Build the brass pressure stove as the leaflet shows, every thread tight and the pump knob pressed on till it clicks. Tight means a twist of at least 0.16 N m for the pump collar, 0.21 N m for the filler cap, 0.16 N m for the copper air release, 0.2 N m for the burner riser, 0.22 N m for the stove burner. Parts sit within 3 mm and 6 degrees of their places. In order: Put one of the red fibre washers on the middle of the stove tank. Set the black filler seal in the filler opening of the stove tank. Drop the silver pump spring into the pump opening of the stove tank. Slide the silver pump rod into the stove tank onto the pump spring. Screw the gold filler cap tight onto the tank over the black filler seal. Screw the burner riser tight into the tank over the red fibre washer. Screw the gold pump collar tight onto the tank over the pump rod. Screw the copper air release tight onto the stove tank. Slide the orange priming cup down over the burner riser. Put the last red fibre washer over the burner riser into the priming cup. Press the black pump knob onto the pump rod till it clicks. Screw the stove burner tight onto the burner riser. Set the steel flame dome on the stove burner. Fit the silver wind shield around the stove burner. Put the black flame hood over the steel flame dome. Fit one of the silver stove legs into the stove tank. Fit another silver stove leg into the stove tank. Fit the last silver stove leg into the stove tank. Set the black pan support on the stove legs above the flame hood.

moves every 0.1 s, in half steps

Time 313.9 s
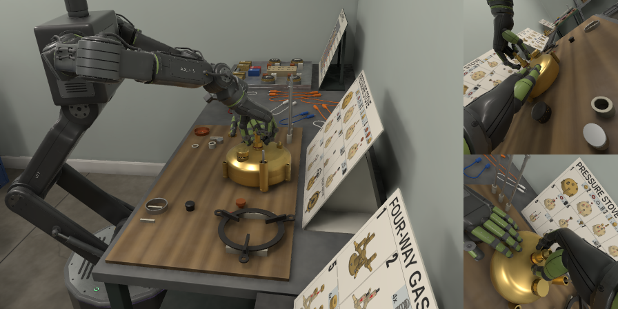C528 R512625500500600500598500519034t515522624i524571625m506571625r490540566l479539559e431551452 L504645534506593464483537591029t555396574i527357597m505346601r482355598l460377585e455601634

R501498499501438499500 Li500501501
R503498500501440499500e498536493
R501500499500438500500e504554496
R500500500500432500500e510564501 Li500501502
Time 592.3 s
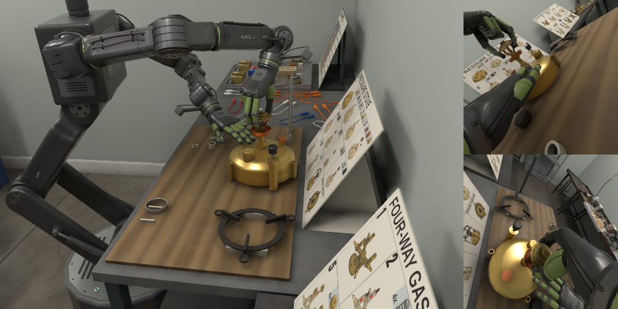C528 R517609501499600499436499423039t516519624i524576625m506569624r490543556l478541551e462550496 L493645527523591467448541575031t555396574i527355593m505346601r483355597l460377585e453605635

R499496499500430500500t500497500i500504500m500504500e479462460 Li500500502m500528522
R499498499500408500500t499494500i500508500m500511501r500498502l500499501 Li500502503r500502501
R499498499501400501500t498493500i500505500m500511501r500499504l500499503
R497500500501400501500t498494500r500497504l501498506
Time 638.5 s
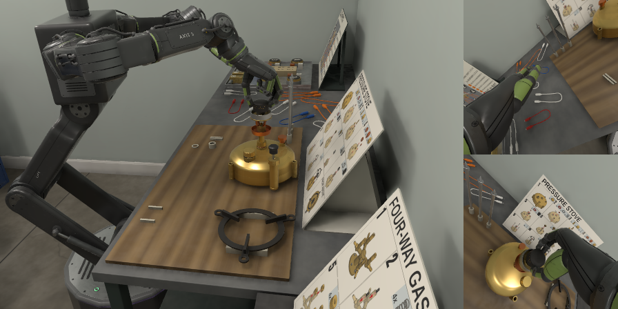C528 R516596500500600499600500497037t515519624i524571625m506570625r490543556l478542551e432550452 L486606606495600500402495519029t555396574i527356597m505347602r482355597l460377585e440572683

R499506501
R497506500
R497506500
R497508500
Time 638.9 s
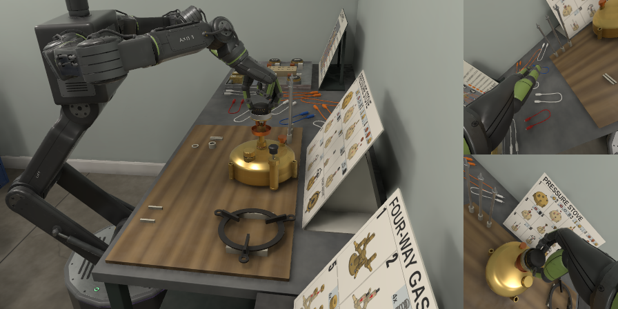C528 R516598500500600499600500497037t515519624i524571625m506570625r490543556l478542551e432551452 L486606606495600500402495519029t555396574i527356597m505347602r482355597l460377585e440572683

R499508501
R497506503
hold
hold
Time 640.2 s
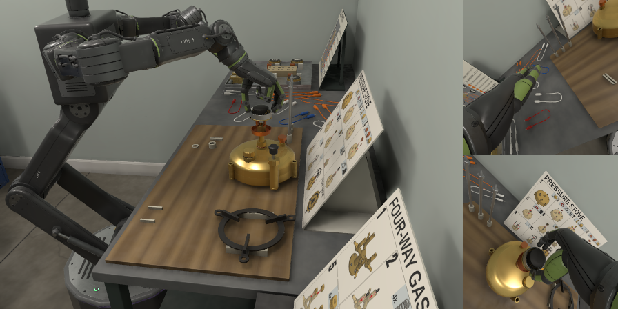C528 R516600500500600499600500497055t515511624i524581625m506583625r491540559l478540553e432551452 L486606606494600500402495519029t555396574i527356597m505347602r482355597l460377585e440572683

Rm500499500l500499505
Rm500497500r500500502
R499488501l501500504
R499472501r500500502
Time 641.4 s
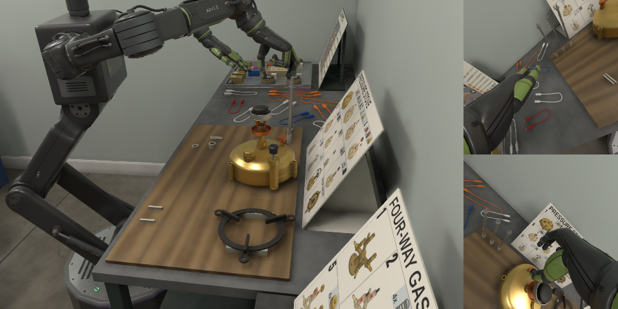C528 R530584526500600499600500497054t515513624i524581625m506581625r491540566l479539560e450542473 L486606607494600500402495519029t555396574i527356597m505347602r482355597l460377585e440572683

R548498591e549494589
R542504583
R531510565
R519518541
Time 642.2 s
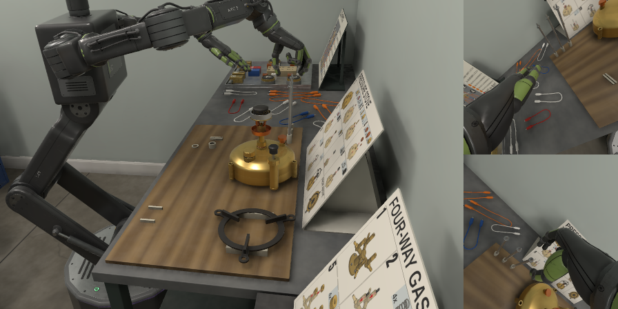C528 R541590546500600499600500497054t515513624i524581625m506581625r491540566l479539560e460544494 L486606607495600500402495519029t555396574i527356597m505347602r482355597l460377585e440572683

hold
hold
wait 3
R498498496
hold
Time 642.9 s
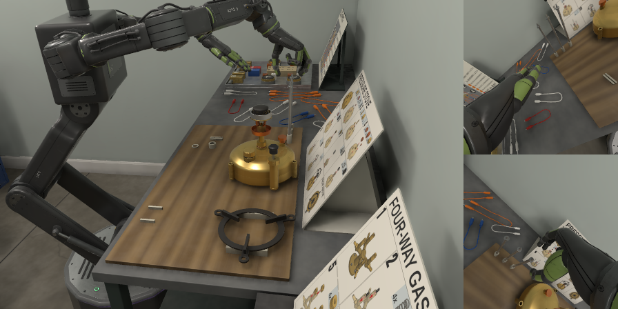C528 R541590546501600500600499497054t515513624i524581625m506581625r491540566l479539560e460544493 L486606607495600500402495519029t555396574i527356597m505347602r482355597l460377585e440572683

R497498497
hold
hold
R496512499t500506500i500494500m500494500
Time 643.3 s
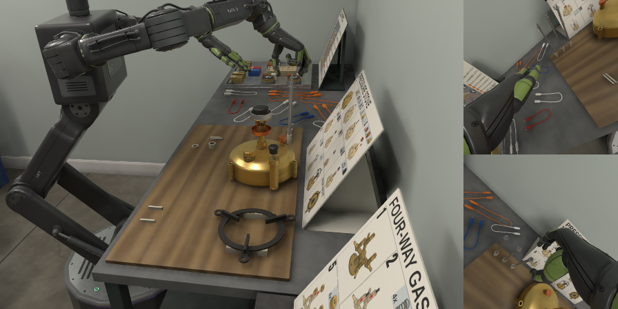C528 R541590546501600500600499497054t515513624i524581625m506581625r491540566l479539560e460544493 L486606607495600500402495519029t555396574i527356597m505347602r482355597l460377585e440572683

R496526499t500512500i500488500m500488500
R497534497t500511500i500489500m500489500
R499532499t501506499i500497499m500498499r499500499l500500499
R499530499t500501500i500498500m500498500r499500500l500499500
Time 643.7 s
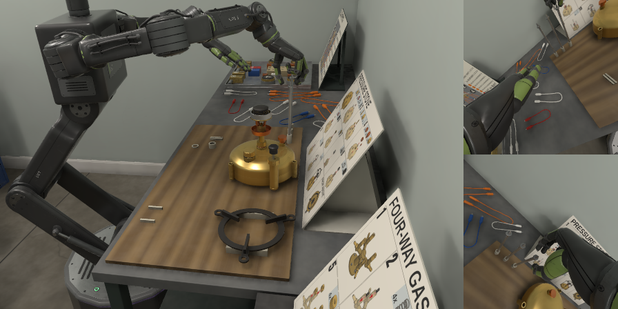C528 R540597546501600500600499497031t515524624i524570625m506570625r490540566l479539560e461548492 L486606607495600500402495519029t555396574i527356597m505347602r482355597l460377585e440572683

R499526499t500502500i500497500m500498500l500499500e503510503
R499518499t501512498i499491499m500492499r500501498l500500498e502502504
R497512500t500502500i500498500m500499500r501500500l500501500e500506500
R497506500t501510498i499496499m500495499r500500499l500501499e501506501
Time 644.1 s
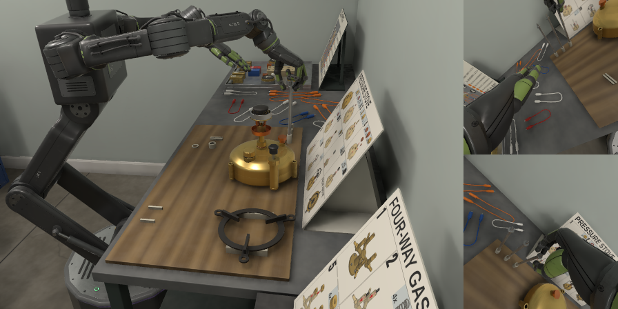C528 R540602546501600500600499497021t516530623i523565625m506566624r490540565l478539559e461549492 L486606607495600500402495519029t555396574i527356597m505347602r482355597l460377585e440572683

Rt499495502i500504501m500503501r500500502l500500501
Rt499495501r500500501
hold
Rt500504500i501495500m500496500
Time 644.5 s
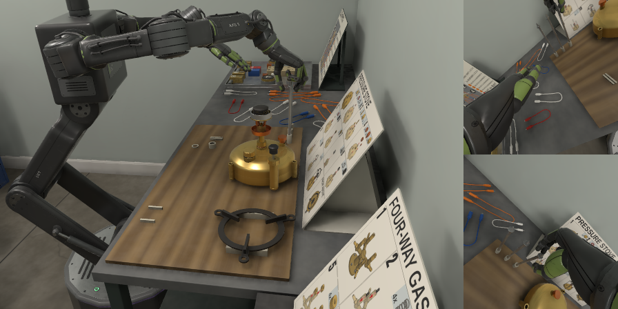C528 R540602546501600500600499497027t515526624i523568626m506568625r490540566l478539559e461549492 L486606607494600500402495519029t555396574i527356597m505347602r482355597l460377585e440572683

Rt500505500
Rt500505500i500494500m500495500
Rt500504500i500494500m500495500
Rt500504500i500494500m500495500
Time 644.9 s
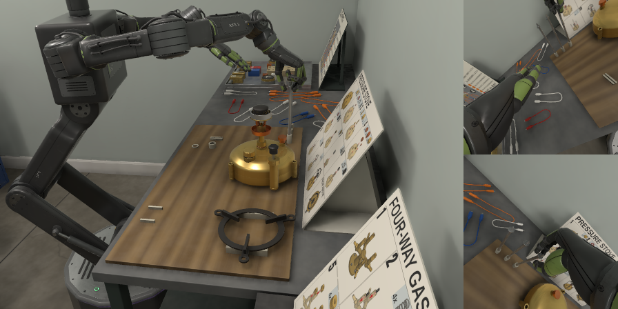C528 R540602546501600500600499497014t515532624i524560626m506562625r490540566l478539559e461549492 L486606607495600500402495519029t555396574i527356597m505347602r482355597l460377585e440572683

Rt500504500i500494499m500495500
Rt500504500i500494500m500495500
Rt500504500i500494500m500495500
Rt500504500m500495500
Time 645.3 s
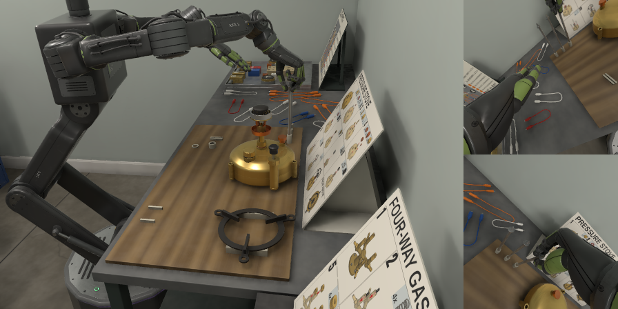C528 R540602546501600500600499497004t515536624i524554626m506556625r490540566l478539559e461549492 L486606607495600500402495519029t555396574i527356597m505347602r482355597l460377585e440572683

Rt500501500i499498499m500499500
Rt501505498i499497499m500498499r500500499l501500499
Rt501510496i498496498m500497497r500500497l501500497
Rt501509497
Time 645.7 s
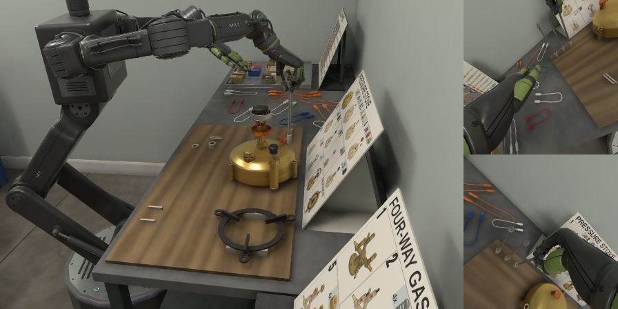C528 R541602546501600500600499497000t515538624i524551625m507555625r490540564l479539557e461549492 L486606607495600500402495519029t555396574i527356597m505347602r482355597l460377585e440572683

Ri499495498m499496498r500500497l501500497
Rr500500497
Ri499496499r500500497l500500498
Rt500507498r500500497l500500498
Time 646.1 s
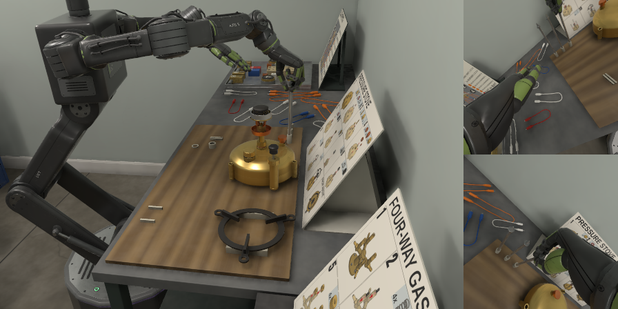C528 R540602546501600500600499497000t516539624i524551625m506554625r490540560l479539555e461549492 L486606607495600500402495519029t555396574i527356597m505347602r482355597l460377585e440572683

hold
Rr500501497l500501498
R499494499
R497482497
R496468499t500507498r499501499l500501499
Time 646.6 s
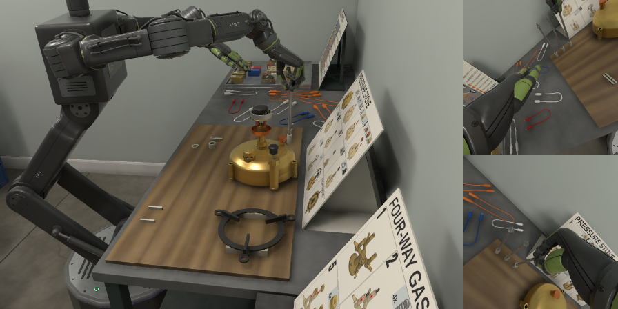C528 R541601546501600500600499497000t515539624i524551625m506554625r491541557l479540552e461549492 L486606607494600500402495519029t555396574i527356597m505347602r482355597l460377585e440572683

R496462499
R499460499
R499448499t499507498r500501499l500501499
R497436495
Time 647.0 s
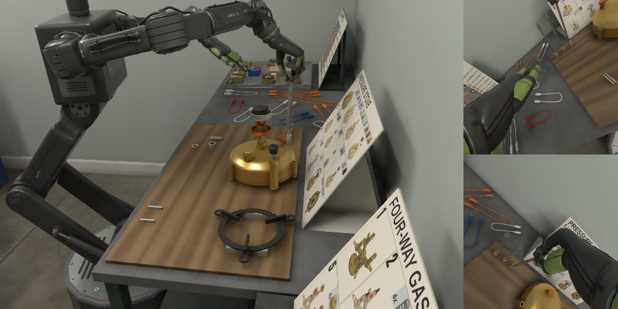C528 R541594545501600500600499497000t515539624i524551625m506555625r490541557l478541552e460545492 L486606607495600500402495519029t555396574i527356597m505347602r482355597l460377585e440572683

R496422475
R493416451e482464481
R490424427499500499500e475468465
R489438410e472478453
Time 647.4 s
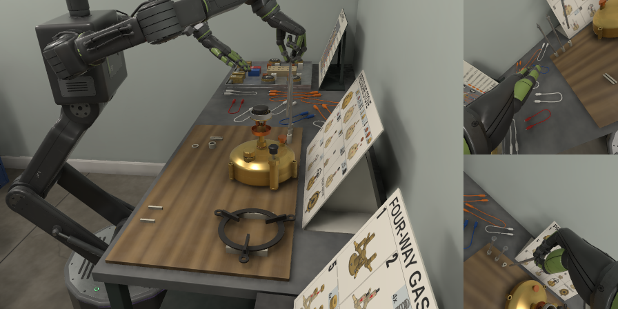C528 R540576536501600499600499497000t514539624i523550625m506555625r490542556l478542551e456538488 L486606607494600500402495519029t555396574i527356597m505347602r482355597l460377585e440572683

R490458400499500499500
R490470394
R487486395499500499500
R487494395498500496500
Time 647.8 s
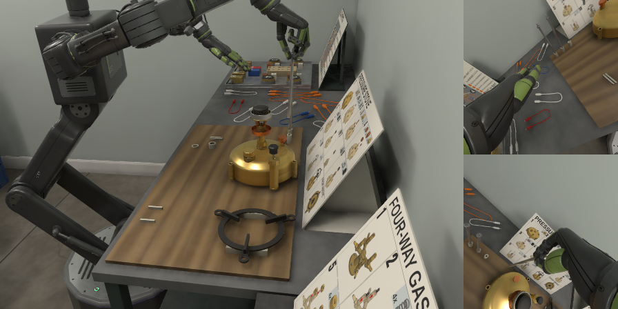C528 R538570517502600499600498497000t514539624i523550625m506555625r490542556l478542551e450538475 L486606607495600500402495519029t555396574i527356597m505347602r482355597l460377585e440572683

R488510393e464516444
R488524399499500499500e464518450
R489540416
R491550435499500499500
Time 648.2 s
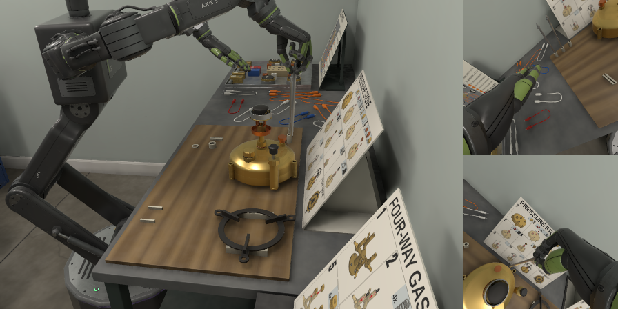C528 R536575493504600498600496497000t514539624i523550625m506555625r490542556l478542551e442542464 L486606606495600500402495519029t555396574i527356597m505347602r482355597l460377585e440572683

R495548463
R498538485
R499526499
R497518503
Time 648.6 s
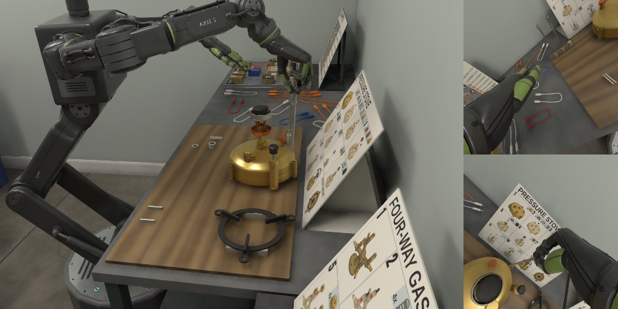C528 R536584487504600497600496498000t514539624i523550625m506555625r490542556l478542551e440547460 L486606606494600500402495519029t555396574i527356597m505347602r482355597l460377585e440572683

hold
R497500500
hold
hold
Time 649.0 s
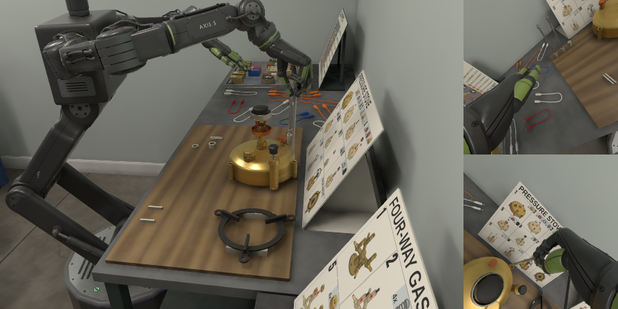C528 R536586487504600497600496498000t514539624i523550625m506555625r490542556l478542551e440548460 L486606606495600500402495519029t555396574i527356597m505347602r482355597l460377585e440572683

hold
hold
hold
R499496504
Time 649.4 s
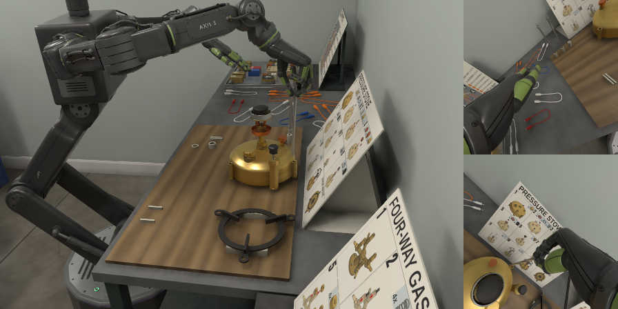C528 R536586487504600497600496497000t514539624i523550625m506555625r490542556l478542551e440548460 L486606606495600500402495519029t555396574i527356597m505347602r482355597l460377585e440572683

hold
hold
hold
R499498499
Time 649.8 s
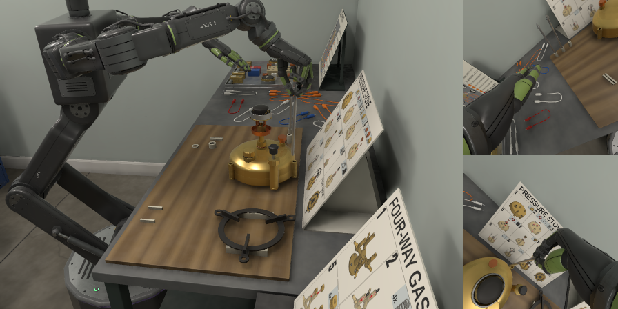C528 R536586488504600497600496497000t514539624i523550625m506555625r490542556l478542551e440548460 L486606606495600500402495519029t555396574i527356597m505347602r482355597l460377585e440572683

R500500494
R501502490i500498499m500495498r500501500
R501502490
R501502490
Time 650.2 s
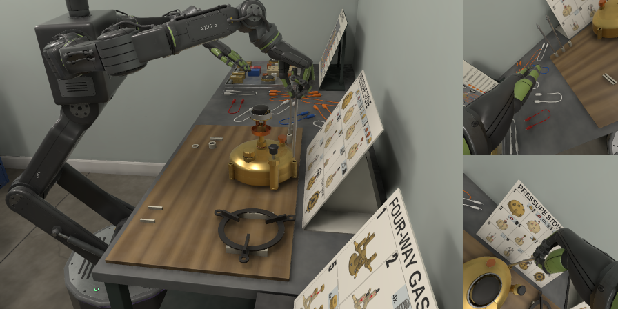C528 R536586486504600497600496497000t514539624i524550625m506555625r490543556l478542551e440548460 L486606606495600500402495519029t555396574i527356597m505347602r482355597l460377585e440572683

R501500490
hold
R499498499
hold
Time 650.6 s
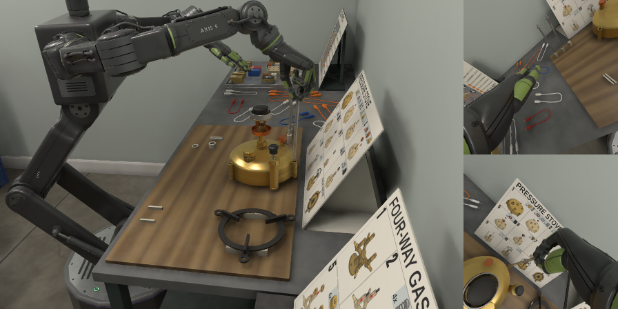C528 R537587484504600497600496498000t514539624i524550625m506555625r490543556l478542551e440549460 L486606606495600500402495519029t555396574i527356597m505347602r482355597l460377585e440572683

hold
hold
R497498500
R496502499
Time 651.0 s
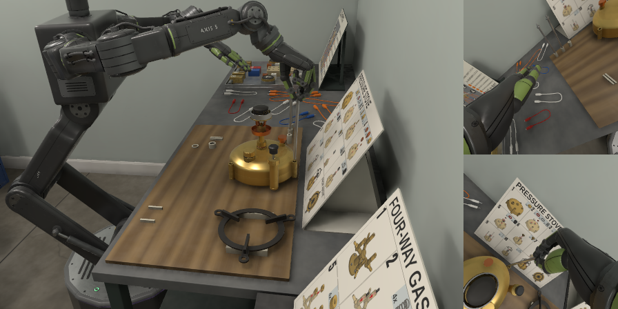C528 R537587484504600497600496497000t514539624i524550625m506555625r490543556l478542551e440549460 L486606606495600500402495519029t555396574i527356597m505347602r482355597l460377585e440572683

R497506497
R497508500
R497508503
R498506506499500499500
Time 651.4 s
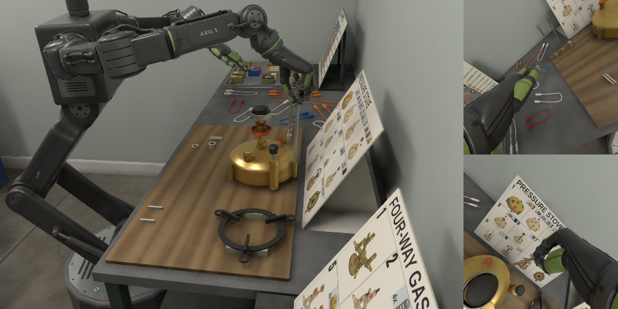C528 R537589484504600497600496497000t514539624i524550625m506555625r490543556l478542551e440550459 L486606606495600500402495519029t555396574i527356597m505347602r482355597l460377585e440572683

R498506509496500499500
R496506510496500499500
R496504510496500499500
R495504509496500499500
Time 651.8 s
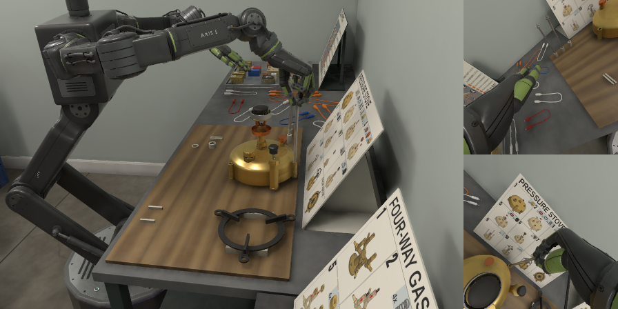C528 R537591485505600494600495497000t514539624i524550625m506555625r490543556l478542551e440550459 L486606606495600500402495519029t555396574i527356597m505347602r482355597l460377585e440572683

R496506510496500499500
R496506510496500499500
R496504510496500499500
R496504507496500499500t500507498i499499500m500494497e502490504
